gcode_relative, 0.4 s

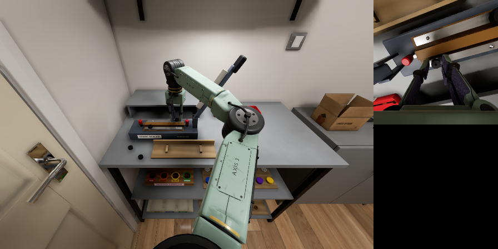R 829 59 92, 0 0 -100, 29 96 0, 29. Base. Head 0 38. Camera 242 1 509, 78 1 -62, 1 -100 0

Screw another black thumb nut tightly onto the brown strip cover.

G91 G1 X0.0 Y0.0 Z0.0 A0.0 B0.0 C0.3 S0.0
